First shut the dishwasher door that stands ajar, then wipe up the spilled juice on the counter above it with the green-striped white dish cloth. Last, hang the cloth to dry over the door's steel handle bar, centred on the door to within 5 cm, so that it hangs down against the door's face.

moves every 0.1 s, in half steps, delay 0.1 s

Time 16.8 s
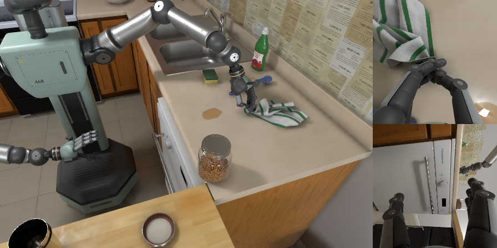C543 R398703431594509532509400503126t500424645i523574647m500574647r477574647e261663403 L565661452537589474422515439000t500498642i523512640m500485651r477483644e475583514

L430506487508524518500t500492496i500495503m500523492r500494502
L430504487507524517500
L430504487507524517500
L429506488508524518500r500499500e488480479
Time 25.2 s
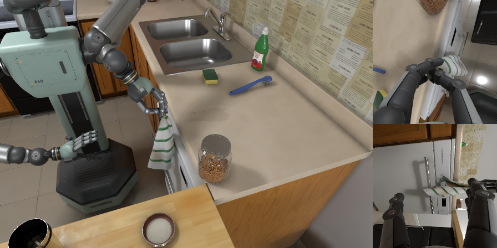C543 R398703431594509532509400503126t500424645i523574647m500574647r477574647e261663403 L477641420558580486424547454000t500496642i523507643m500483652r477478645e453560497

hold
hold
hold
hold
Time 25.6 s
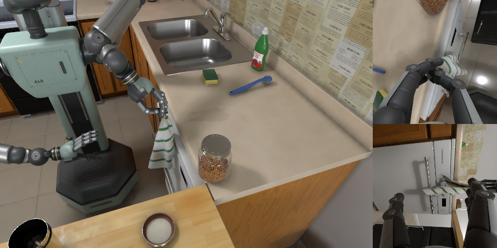C543 R398703431594509532509400503126t500424645i523574647m500574647r477574647e261663403 L477641420558580486424547454000t500496642i523507643m500483652r477478645e453560497

hold
hold
hold
hold
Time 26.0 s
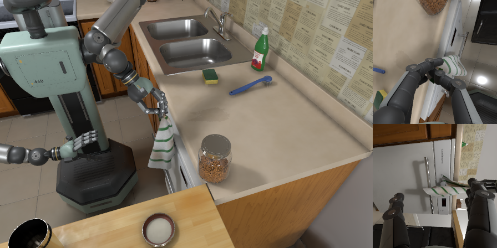C543 R398703431594509532509400503126t500424645i523574647m500574647r477574647e261663403 L477641420558580486424547454000t500496642i523507643m500483652r477478645e453560497

hold
hold
hold
hold
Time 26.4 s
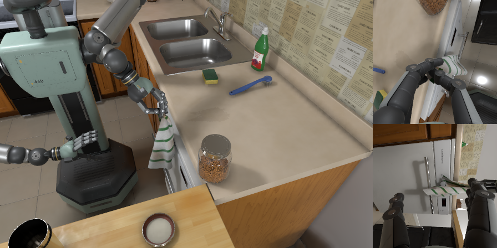C543 R398703431594509532509400503126t500424645i523574647m500574647r477574647e261663403 L477641420558580486424547454000t500496642i523507643m500483652r477478645e453560497

hold
hold
hold
R525506483499504503500 L501476497497500502500
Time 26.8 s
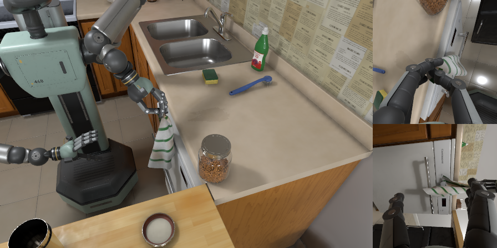C543 R398703431594509532509400503126t500424645i523574647m500574647r477574647e261663403 L477641420558580486424547454000t500496642i523507643m500483652r477478645e453560497

R552514466499510505500 L503456489491502505500
R568518454498514508500 L507448484488504507500
R576520448499516510500 L512452481490504506500
R581520445499516510500e575506490 L517456474490504503500
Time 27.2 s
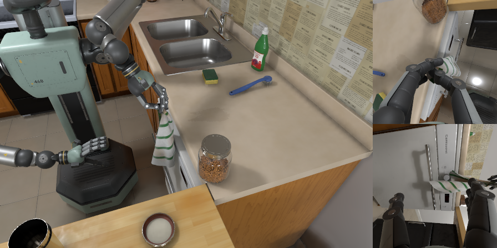C543 R412708421596515523515401503126t500424645i523574647m500574647r477574647e273666401 L478632416554581478421540453000t500496642i523507643m500483652r477478645e453559502

R579520446497516511500e577502490 L523466468492502502500
R581522445497518511500e579506497 L525472467494502501500
R579522448497518511500 L521478472494502501500
R563516457498514508500 L510486485
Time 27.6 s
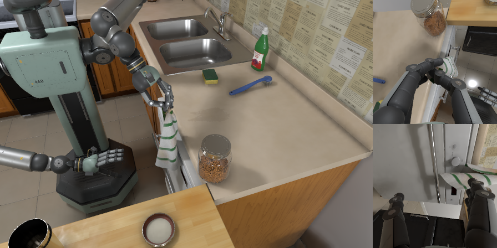C543 R430713409597523511523403503126t500424645i523574647m500574647r477574647e290667400 L484626409552581474420536452000t500496642i523507643m500483652r477478645e454560501

R548510468499510507500
R521506484500506504500
R504500495
R498498501
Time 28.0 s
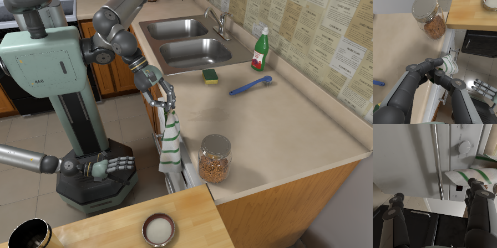C543 R437715404596526507526403502126t500424645i523574647m500574647r477574647e296668401 L484625409552581473420536452000t500496642i523507643m500483652r477478645e454560501

hold
hold
hold
hold
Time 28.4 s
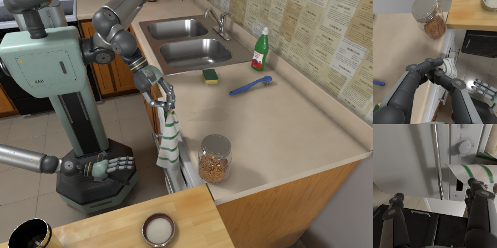C543 R437715404596526507526403502126t500424645i523574647m500574647r477574647e297668401 L484625409552581473420536452000t500496642i523507643m500483652r477478645e454560501

hold
hold
hold
hold
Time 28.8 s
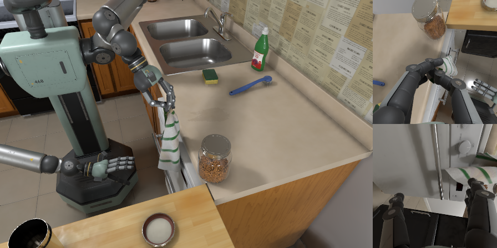C543 R437715404596526507526403502126t500424645i523574647m500574647r477574647e297668401 L484625409552581473420536452000t500496642i523507643m500483652r477478645e454560501

hold
hold
hold
hold
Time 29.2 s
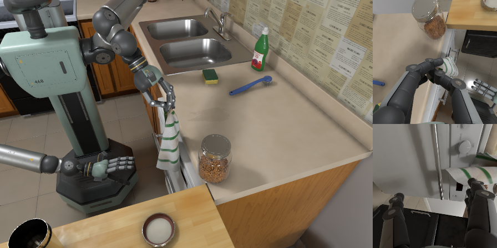C543 R437715404596526507526403502126t500424645i523574647m500574647r477574647e296668401 L484625409552581473420536452000t500496642i523507643m500483652r477478645e454560501

hold
hold
hold
hold
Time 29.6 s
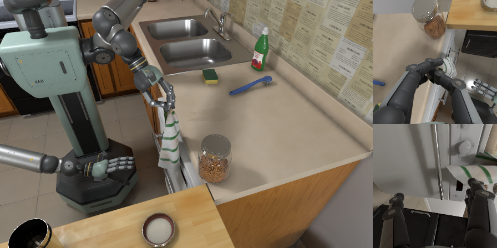C543 R437715404596526507526403502126t500424645i523574647m500574647r477574647e296668401 L484625409552581473420536452000t500496642i523507643m500483652r477478645e454560501

hold
hold
hold
hold
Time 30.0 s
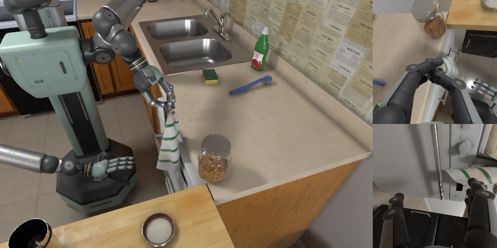C543 R437715404596526507526403502126t500424645i523574647m500574647r477574647e296668401 L484625409552581473420536452000t500496642i523507643m500483652r477478645e454560501

hold
hold
hold
hold
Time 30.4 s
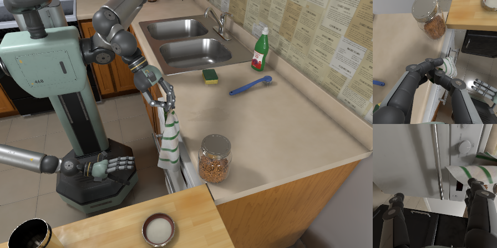C543 R437715404596526507526403502126t500424645i523574647m500574647r477574647e296668401 L484625409552581473420536452000t500496642i523507643m500483652r477478645e454560501

hold
hold
hold
hold
